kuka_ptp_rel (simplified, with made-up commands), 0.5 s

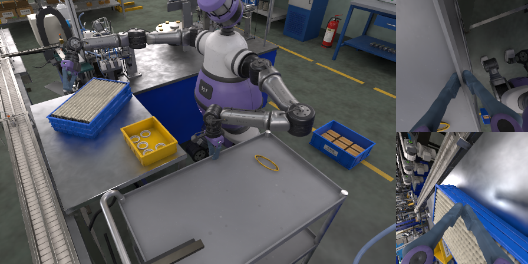R joints 93 22 -82 25 -63 65 -136, 784 -263 1047, 49 53 -70, -53 -45 -72, 0. L joints 75 75 -86 126 78 -88 50, 364 351 868, 0 8 -100, -5 -100 -8, 5. Torso joints 203. Camera 885 1002 1699, -43 -64 -64, -83 56 0

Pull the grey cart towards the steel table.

L: PTP_REL {A1 -0.99, A2 6.53, A3 0.36, A4 0.77, A5 0.24, A6 1.74, A7 -4.01}
L: GRIP(0.0)
